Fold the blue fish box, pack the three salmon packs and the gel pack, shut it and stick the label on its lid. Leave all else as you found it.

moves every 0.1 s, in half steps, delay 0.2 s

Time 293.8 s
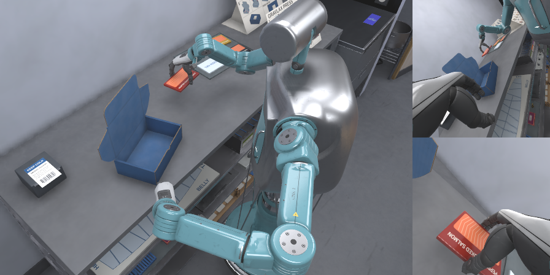C547 R475730552499600501414499551085t515498625i521598626m504598625e546724573 L475720388492597524525525407045t515484625i521423625m505423625e549675332

R479500394500488500500e441478467
R477498395500490500500e439468468
R475498395498492501500e438468459
R472500394498492501500e441476444
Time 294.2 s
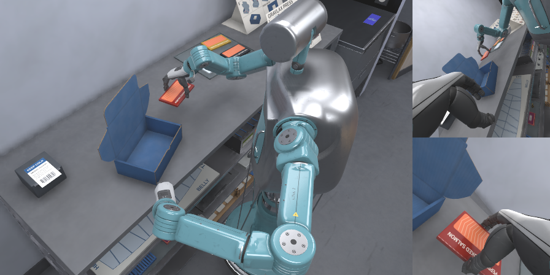C547 R471730528499600501410499543085t515498625i521598626m504598625e533723564 L475720387492597524525525407045t515484625i521423625m505423625e549675332

R470500395499492498500e448484429
R467500395499494498500e455488419
R466500396498494501500e459478424
R464502397498494501500e455458436
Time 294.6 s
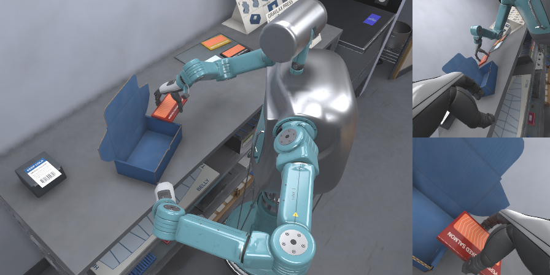C547 R465731505500600501407499537085t515498625i521598626m504598625e521717551 L475720388492597524525525407045t515484625i521423625m505423625e549675332

R463502398498496501500e455442442
R463506403498496501500e459436441
R468518426e473454453
R476530453498498501500e490484465
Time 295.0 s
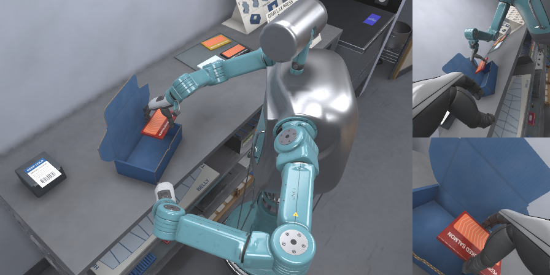C547 R458731483500600501406499534085t515498625i521598626m504598625e511709536 L475720388492597524525525407045t515484625i521423625m505423625e549675332

R486524478
hold
hold
hold
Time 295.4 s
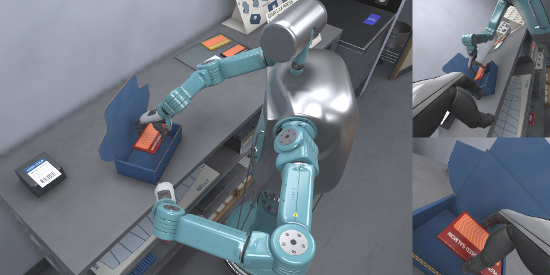C547 R452736471499600501405499533085t515498625i521598626m504598625e507703528 L475720387492597524525525407045t515484625i521423625m505423625e549675332

hold
R498532501
R498562501
R498570501
